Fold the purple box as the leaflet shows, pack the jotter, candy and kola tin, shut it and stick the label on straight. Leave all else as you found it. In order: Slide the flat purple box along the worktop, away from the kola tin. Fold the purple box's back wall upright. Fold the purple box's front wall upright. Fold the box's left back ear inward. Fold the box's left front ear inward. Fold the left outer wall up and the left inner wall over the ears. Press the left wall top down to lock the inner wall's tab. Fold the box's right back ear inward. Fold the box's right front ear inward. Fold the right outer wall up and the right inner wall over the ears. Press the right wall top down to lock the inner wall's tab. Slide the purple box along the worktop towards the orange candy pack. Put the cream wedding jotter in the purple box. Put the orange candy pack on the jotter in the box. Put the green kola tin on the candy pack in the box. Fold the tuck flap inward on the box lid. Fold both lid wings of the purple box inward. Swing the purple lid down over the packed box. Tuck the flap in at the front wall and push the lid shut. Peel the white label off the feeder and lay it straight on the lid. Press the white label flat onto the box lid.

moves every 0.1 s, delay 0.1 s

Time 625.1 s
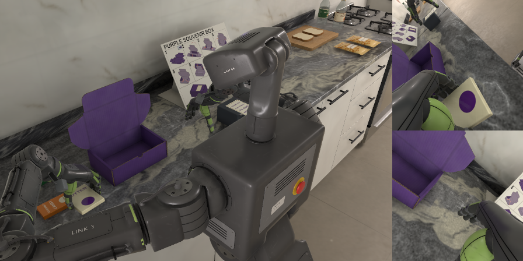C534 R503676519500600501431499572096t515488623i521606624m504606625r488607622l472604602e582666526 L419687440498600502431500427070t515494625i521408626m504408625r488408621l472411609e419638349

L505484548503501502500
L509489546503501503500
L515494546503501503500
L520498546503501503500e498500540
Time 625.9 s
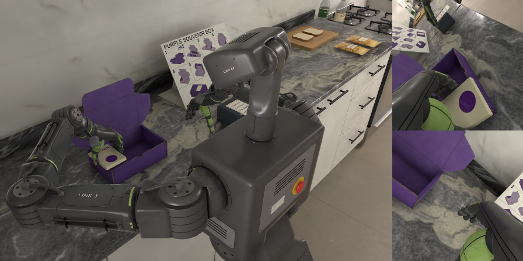C534 R503676520500600500431500572096t515488623i521606624m504606625r488607622l472604602e582666526 L430683481492599509429500429070t515494625i521408626m504408625r488408621l472411609e414638385

L521503543503500502500
L518508537502500502500
L513517526502501502500e510507527
L508524515e507509516
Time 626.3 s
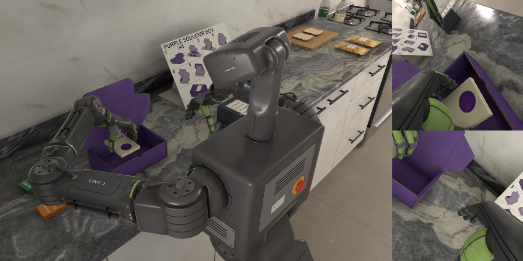C534 R503676520500600500431499572096t515488623i521606624m504606625r488607622l472604602e582666526 L438686499489599511428500430070t515494625i521408626m504408625r488408621l472411609e419640403

L503531506
L501533500
L500529498
L500523498
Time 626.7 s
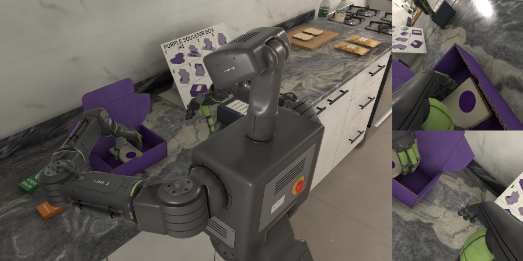C534 R503676520500600500431499572096t515488623i521606624m504606625r488607622l472604602e582666526 L439699502489599512428500430070t515494625i521408626m504408625r488408621l472411609e421645407

L500517498
L500512499
hold
hold
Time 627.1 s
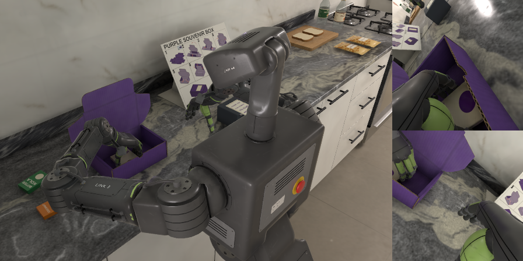C534 R503676520500600500431499572096t515488623i521606624m504606625r488607622l472604602e582666526 L439706502489599512428500431070t515494625i521409626m504408625r488408621l472411609e422650407

L500500498
hold
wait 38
Lt499488499i501505500m500505499r500501500
Lt500497500i500502500m500502500
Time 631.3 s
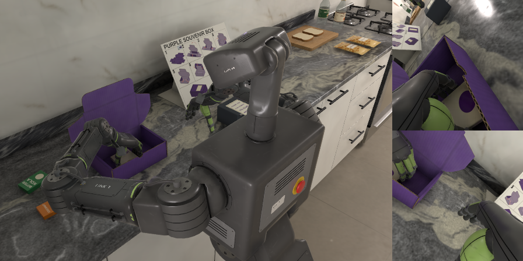C534 R503676520500600500431499572096t515488623i521606624m504606625r488607622l472604602e582666526 L439706502489599513428501430070t515494625i521408626m504408625r488408621l472411609e422650407

Lt500501500i500499500m500499500r500499500l500499500
Lt500503500i500497500m500497500r500496500l500497499
Lt500506500i500494500m500493500r500493500l500494498
Lt500511500i500492500m500491500r500491500l500492497
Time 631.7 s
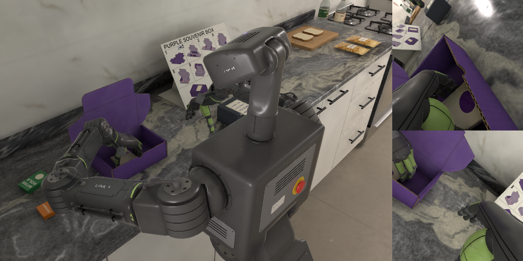C534 R503676520500600500431499572096t515488623i521606624m504606625r488607622l472604602e582666526 L439706502489599513428501430075t515496625i520406626m504406625r487406621l472409609e422650407

Lt500510500i500492499l500492497
Lt500506499i501492498m500497500l500493497
Li501494498
Li500498499
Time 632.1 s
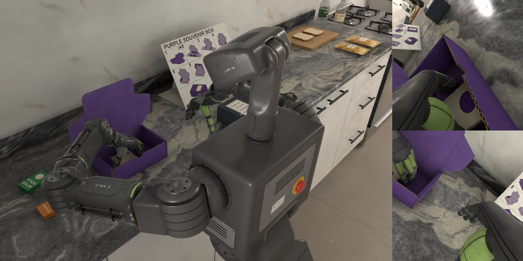C534 R503676520500600500431500572096t515488623i521606624m504606625r488607622l472604602e582666526 L439707502489599512428500430096t515508624i521395625m504398625r487398622l472400605e422650407

Li500503501
Lt500501500i500503501
L501495499
L501482499
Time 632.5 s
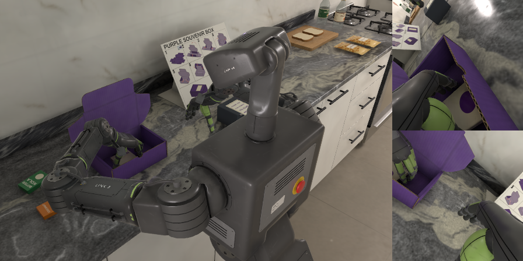C534 R503676520500600500431499572096t515488623i521606624m504606625r488607622l472604602e582666526 L439706502488599512428500431094t515508624i521399626m504398625r487398622l472399604e422650407

L500468498e496482499
L499458498500499500500
L498455495500497500500
L493461490500493499500
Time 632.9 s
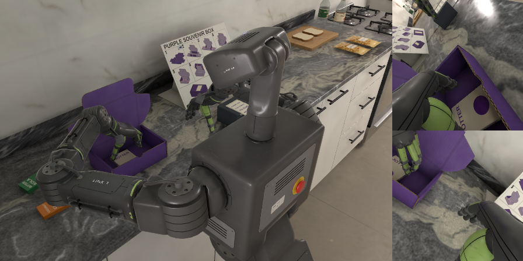C534 R503676520500600500431500572096t515488623i521606624m504606625r488607622l472604602e582666526 L439693502488599512429500430094t515508624i521399626m504398625r487398622l472399604e421644406

L486471483500487498500
L478484475500481497500
L473493469500476497500e489489461
Re500499500 L470498466500474497500
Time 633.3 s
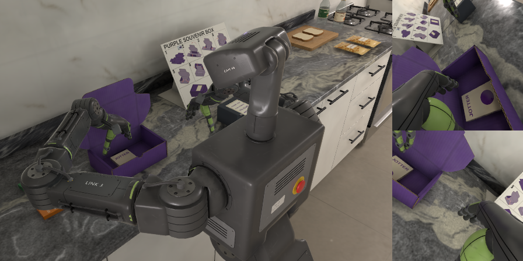C534 R503676520500600500431499572096t515488623i521606624m504606625r488607622l472604602e582666526 L432683494489599509446502416094t515508624i521399626m504398625r487398622l472399604e417638398

L470498466500473497500
L471498467500473496500
L471501466500473496500
L470499467500473497500
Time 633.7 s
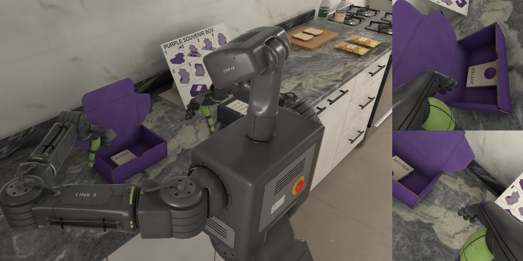C534 R503676519500600500431499572096t515488623i521606624m504606625r488607622l472604602e582666526 L419682480491599505483504401094t515508624i521399626m504398625r487398622l472399604e414634380

L470500467500473497500
L471503467500473496500
L471507468500472496500
L471512470500472497500
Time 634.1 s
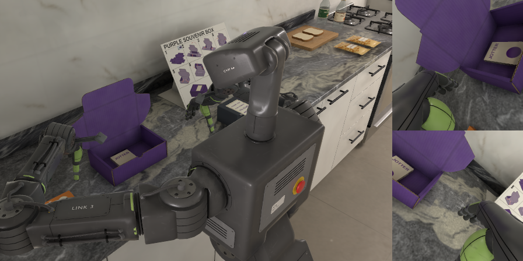C534 R503676520500600500431499572096t515488623i521606624m504606625r488607622l472604602e582666526 L406684466494600502524504403094t515508624i521399626m504398625r487398622l472399604e414634366

L472517472499473497500
L475523475499473496500
L479524479500476497500
L488515488500485499500
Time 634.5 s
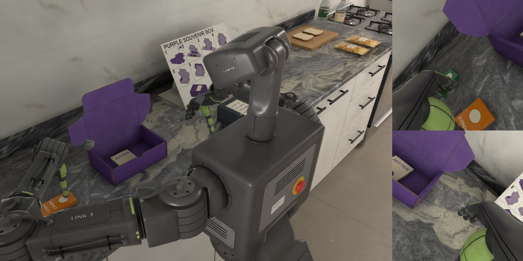C534 R503676519500600500431499572096t515488623i521606624m504606625r488607622l472604602e582666526 L394692454499600500560500420094t515508624i521399626m504398625r487398622l472399604e416636359

L497504496
hold
hold
hold
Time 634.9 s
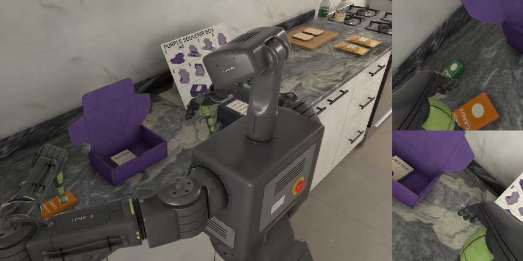C534 R503676520500600500431499572096t515488623i521606624m504606625r488607622l472604602e582666526 L392695452500600500567500426094t515508624i521399626m504398625r487398622l472399604e416638358

hold
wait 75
L500509499t500491500i500506499m500510500r500510500l500505503
L499519498t500489500i500508499m500512500r500512500l500507504e500504501
L499522497t500490500i500509499m500512500r500512500l500507503
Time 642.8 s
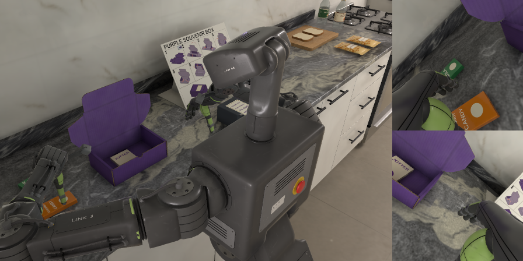C534 R503676519500600500431499572096t515488623i521606624m504606625r488607622l472604602e582666526 L392698452500600500567500426084t515503625i521404626m504404625r487404622l472401605e416638358

L499518498t500498499i500503499m500505500r500505500l500507503
L500514499t500496500i500505500m500503500r500502500
L500510499t500492500i500505500r500501500
L501508500t500497500i500503500
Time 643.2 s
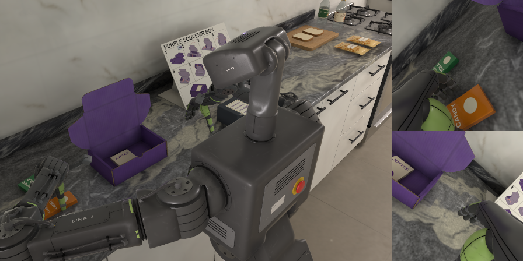C534 R503676519500600500431499572096t515488623i521606624m504606625r488607622l472604602e582666526 L392705452500600500567500426069t515496624i521411625m504412625r488411622l472410609e416641358

L501507500t500492500i500505500m500503500
Lt500502500i500499500m500501500
L501501499
Lt500503500m500499500
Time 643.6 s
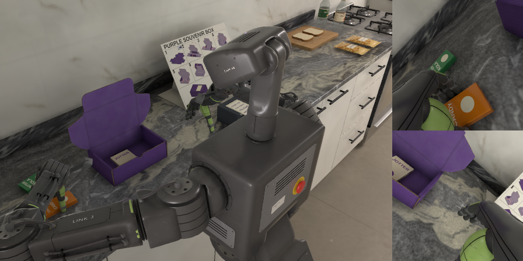C534 R503676519500600500431499572096t515488623i521606624m504606625r488607622l472604602e582666526 L392707452500600500567500426063t515492624i521414625m504414625r488412622l472410609e416642359

hold
hold
Lt500503500
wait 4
Lt501503500
Lt501502500i500502500m500501500r500501500
Lt500489500i500513500m500512500r500512500l500511500
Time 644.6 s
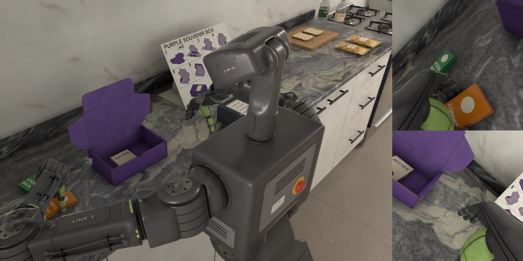C534 R503676520500600500431499572096t515488623i521606624m504606625r488607622l472604602e582666526 L391707452500600500567500426065t515493625i521413625m504413625r488412622l472410609e416642359

hold
L501500499t500489500i500511500m500511500r500511500l500510499
Lt500501500i500499500m500501500
Lt501494500i500502500m500501500r500501500l500504500
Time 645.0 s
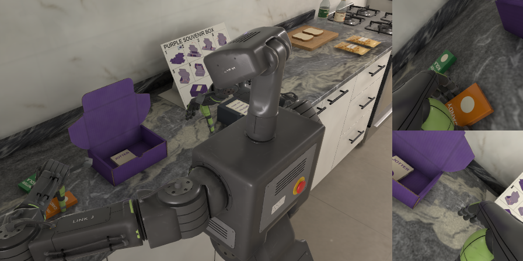C534 R503676519500600500431499572096t515488623i521606624m504606625r488607622l472604602e582666526 L392707452500600500567500426052t515490625i521423625m504423626r488423622l472422609e416642359

Lt501486499i500505499m500502499r500501500
Lt501480498i500509499m500503499r500502500
Lt501481498
L501500499t501480498i500510499m500506499l500503500
Lr500503499
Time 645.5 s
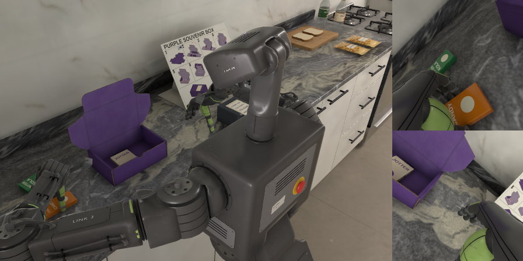C534 R503676519500600500431499572096t515488623i521606624m504606625r488607622l472604602e582666526 L392707452500600500567500426050t515489625i521424625m504423625r487424622l472426609e416642359

L501496499
L501489499t500481497
L502480501
L504475502
L506471504
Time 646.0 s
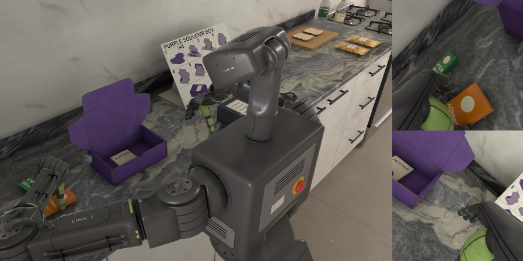C534 R503676520500600500431500572096t515488623i521606624m504606625r488607622l472604602e582666526 L392704452500600500567500426050t515489624i521424626m504424625r487424622l472428609e416640358

L508469506
L507475505e498489506
L504488502
hold
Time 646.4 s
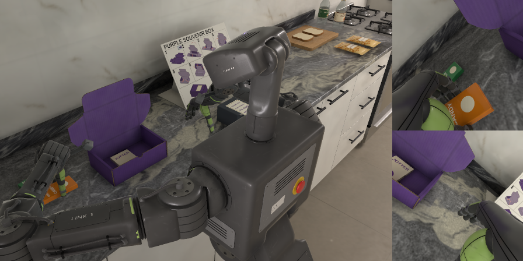C534 R503676520500600500431499572096t515488623i521606624m504606625r488607622l472604602e582666526 L394692454499600500567500426050t515489624i521424626m504424625r487424622l472428609e416636359

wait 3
L501498500
hold
hold
Lt499481498i499511498r501502500
hold
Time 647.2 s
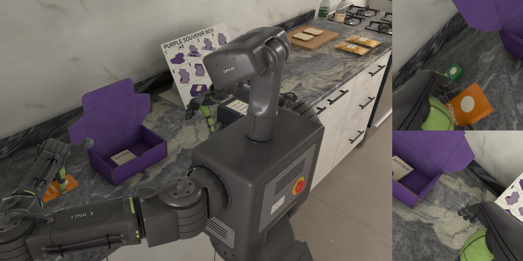C534 R503676520500600500431499572096t515488623i521606624m504606625r488607622l472604602e582666526 L394692454500600500567500426050t515489624i521424626m504424625r487424622l472428609e416636359

hold
hold
hold
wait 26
L514488512
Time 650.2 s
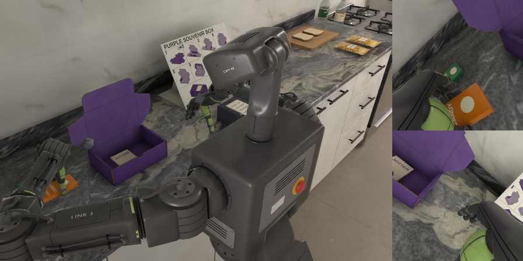C534 R503676520500600500431499572096t515488623i521606624m504606625r488607622l472604602e582666526 L394692454500600500567500426050t514489624i521424625m504424625r488424622l472428609e416636359

L527478525500500499500
L533475533
L533480534
L533487536499501500500e497493541
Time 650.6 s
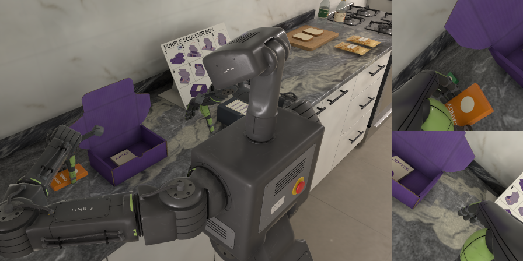C534 R503676519500600500431499572096t515488623i521606624m504606625r488607622l472604602e582666526 L403685463501600500567499426050t514489624i521424625m504424625r488424622l472428609e414634367

L533495537e500495544
L533500538500500499500e503498546
L533502538
L532502539500500499500
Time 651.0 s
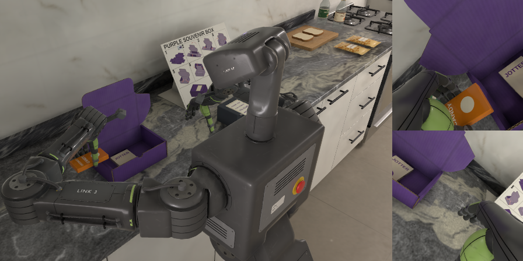C534 R503676520500600500431500572096t515488623i521606624m504606625r488607622l472604602e582666526 L417683479501600499566498425050t514489624i521424625m504424625r488424622l472428609e414632386

L532502539
L532502538
L531505535500500500500e517501543
L525511529
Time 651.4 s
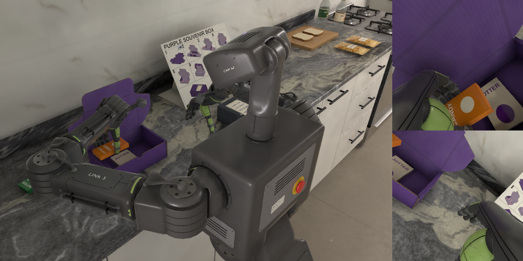C534 R503676520500600500431499572096t515488623i521606624m504606625r488607622l472604602e582666526 L430684496502600498566497425050t514489624i521424625m504424625r488424622l472428609e419634405

L518517521
L510525511
L504529503t501481498r499502499
L500528499
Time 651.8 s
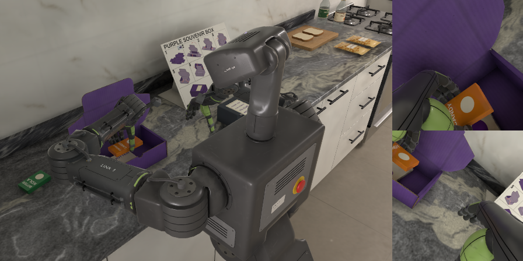C534 R503676520500600500431499572096t515488623i521606624m504606625r488607622l472604602e582666526 L439692506503600498566497425050t514489624i521424625m504424625r488424622l472428609e425637416

L500523499
L500518499
L500513498e501506500
L500506498e501500502
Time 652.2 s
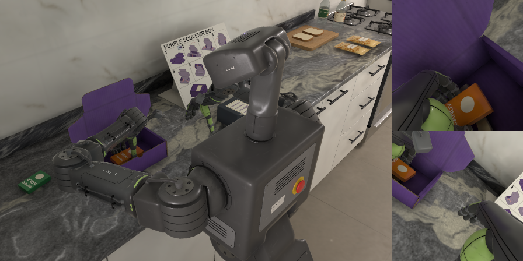C534 R503676520500600500431499572096t515488623i521606624m504606625r488607622l472604602e582666526 L439703506503600498566497425050t514489624i521424625m504424625r487424621l472428609e426644417

hold
hold
hold
L500502498499500499500
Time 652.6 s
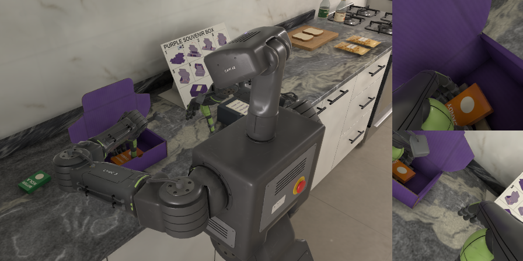C534 R503676520500600500431499572096t515488623i521606624m504606625r488607622l472604602e582666526 L439704507502600499566498425050t514489624i520425625m504424625r487424621l472428609e426643417

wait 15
L500501498t501483498i500508499r500501500
L500499498t500493500i500503500m500502500
Lt500501500i500499500m500499500r500499500l500499500
Lt500503500i500497500m500497500r500497500l500497500
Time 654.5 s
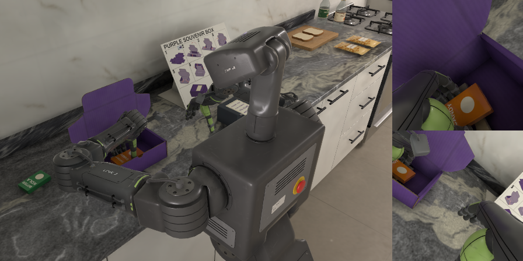C534 R503676520500600500431499572096t515488623i521606624m504606625r488607622l472604602e582666526 L439704506503600498566497425051t514490625i521424625m504424625r487424621l472428609e426643417

Lt500504500i500495500m500495500r500495500l500495500
L500497498t500512499i500483500m500484500r500485500l500481499
L500483498t500514499i500477499m500481500r500483500l500480498
L500468498t501508500m500483500
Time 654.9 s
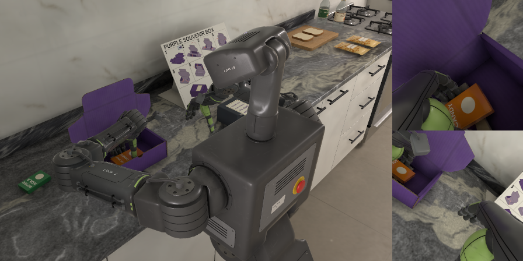C534 R503676520500600500431499572096t515488623i521606624m504606625r488607622l472604602e582666526 L439703506503600498566497425071t514499624i521413626m504413626r487413622l472414609e426643417

L498458496i500494500m500493500r501493500l501495498
L495458492500499500500t500498501i500502501l500496498
L486466483500498500500l500497499e490481484
L478478473500498500500t500499500m500501500l500499500e487486475
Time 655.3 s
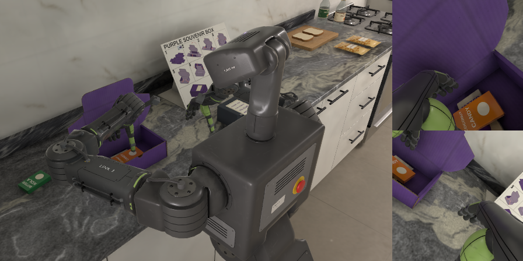C534 R503676520500600500431499572096t515488623i521606624m504606625r488607622l472604602e582666526 L437686504503600499567497426086t515503625i521402625m504402626r488403622l472404606e424636415

L469489464500497500500l500500501e484494465
L465495459500496500500e485500459
L463500457500495500500l500499500e486502457
L463500458500495501500e489500457
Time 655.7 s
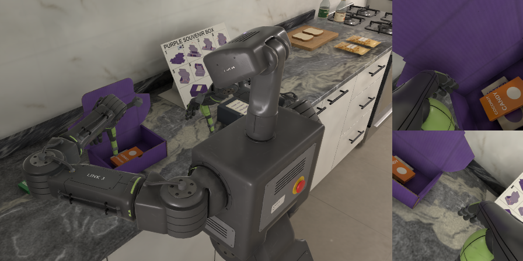C534 R503676520500600500431499572096t515488623i521606624m504606625r488607622l472604602e582666526 L424682489502600499571497429084t515503624i521404626m504403626r488403622l472404607e418632401

L463499459500495501500e492500458
L462499463500495500500e495501461
L459502472500496500500e497501472
L455503484500496501500
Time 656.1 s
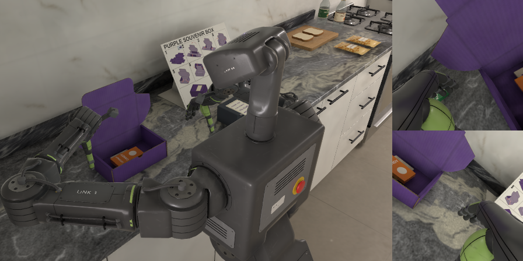C534 R503676520500600500431499572096t515488623i521606624m504606625r488607622l472604602e582666526 L407683473502600499576498435084t515503624i521404626m504403626r488403622l472403606e414633382

L451506497500495501500
L449508507500495501500
L449511512500496501500
L450514512500496501500
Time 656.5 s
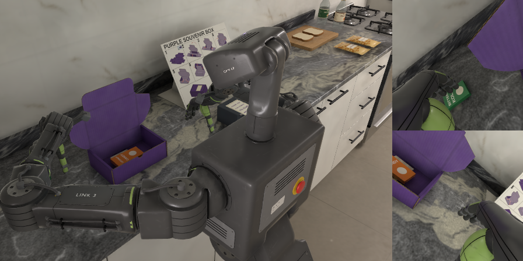C534 R503676520500600500431499572096t515488623i521606624m504606625r488607622l472604602e582666526 L385686473501600499580499440084t515503624i521404626m504403626r488403622l472403606e414634381

L452518511501495501500
L457520510501495502500
L474514506
L492505502
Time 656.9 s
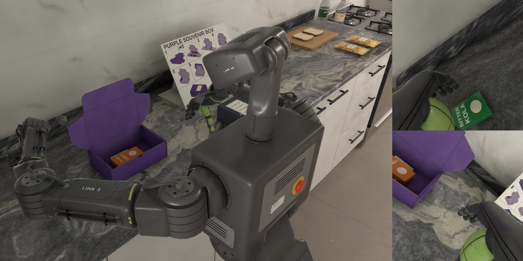C534 R503676520500600500431499572096t515488623i521606624m504606625r488607622l472604602e582666526 L366694478501600499584499445084t515503624i521404626m504403626r488403622l472403606e415639392

hold
hold
hold
hold
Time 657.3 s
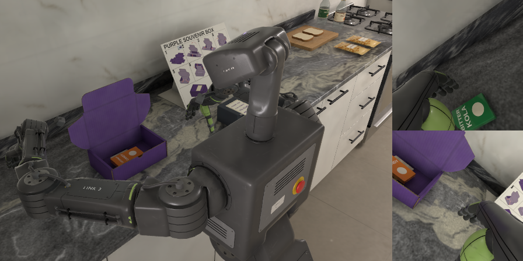C534 R503676519500600500431499572096t515488623i521606624m504606625r488607622l472604602e582666526 L365695478500600500584500445084t515503624i521404626m504403626r488403622l472403606e416640394

hold
hold
hold
hold
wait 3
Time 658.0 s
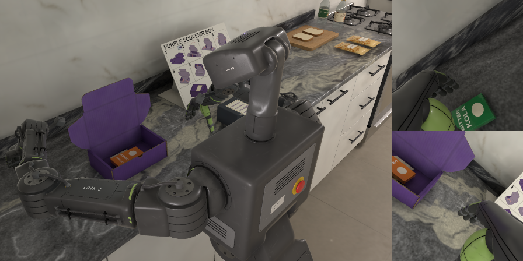C534 R503676520500600500431499572096t515488623i521606624m504606625r488607622l472604602e582666526 L365695478500600500584500445084t515503624i521404626m504403626r488403622l472403606e416640394

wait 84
L501509499t500496500i500503500m500504500r500505500l500501501e501501503
L501518499t500495500i500504500
L500521499m500505500r500505500l500503501
L500520499t500497500i500503500m500504500r500503500l500504502
L501515499t500497500i500501500m500501500
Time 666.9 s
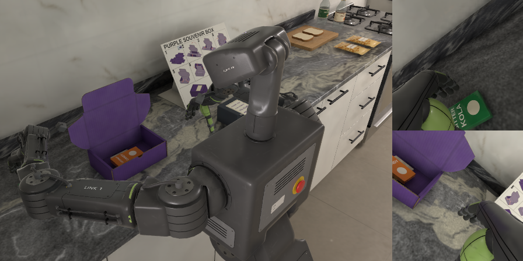C534 R503676520500600500431499572096t515488623i521606624m504606625r488607622l472604602e582666526 L365701478500600500584500445076t515498625i521407626m504407626r488408621l473406607e416641394

L501510498t500487500i500506500m500503499
L501507498t500496500i500501500m500501500
L501506499t500489500i500506500m500504500
L501504499t500507500i501499500m500499501
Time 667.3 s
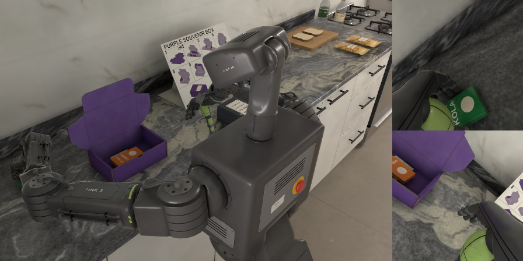C534 R503676520500600500431499572096t515488623i521606624m504606625r488607622l472604602e582666526 L365707478500600500584500445063t515490625i520412626m504411625r488409621l472408608e417644395

Lm500499500
Lt500509500
Lt500507499
hold
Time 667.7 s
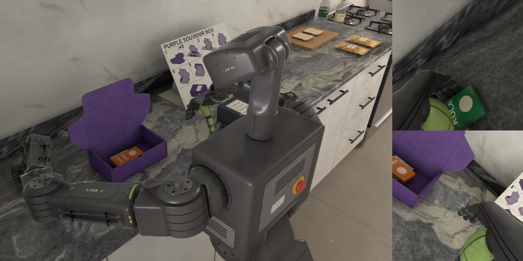C534 R503676520500600500431499572096t515488623i521606624m504606625r488607622l472604602e582666526 L365708478500600500584500445068t515494625i521411626m504410625r488409621l472408608e417645395

Lt500504499
Lt500499500
hold
hold
Lt500498500
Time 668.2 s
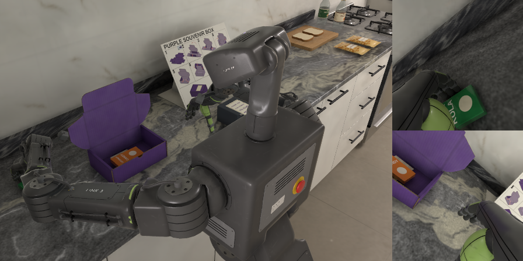C534 R503676520500600500431499572096t515488623i521606624m504606625r488607622l472604602e582666526 L365708478499600500584500445072t515498624i521411626m504410625r488409621l472408608e417645395

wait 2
Lt500492500i500505499m500506500r500506500l500506501
Lt500486500i500511499m500512500r500512500l500513501
Li500511500m500512500r500512500
Lt500494500i500506500m500505500r500505500l500504500
Lt500501500i500504500m500505500r500504500l500502500
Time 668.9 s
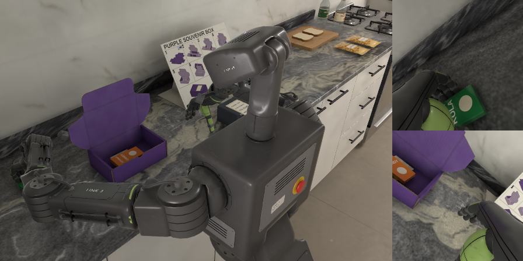C534 R503676520500600500431499572096t515488623i521606624m504606625r488607622l472604602e582666526 L365708478500600500584500445053t515488624i521420625m504420625r488420622l472420609e417645395

Lt500494500i500502500m500501500r500501500l500503500
Lt501487499i499505500m500502500
Lt501480498i499507499m500502499r500502500
Lm500503499
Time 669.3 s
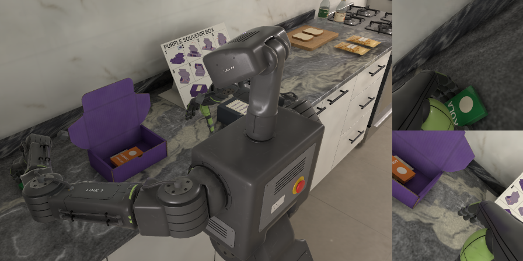C534 R503676520500600500431499572096t515488623i521606624m504606625r488607622l472604602e582666526 L365708478500600500584500445052t515488624i521422625m504421625r488421622l472423609e417645395

Lt501481498i500510499m500506499l500502500
hold
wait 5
L501499500
L501493500
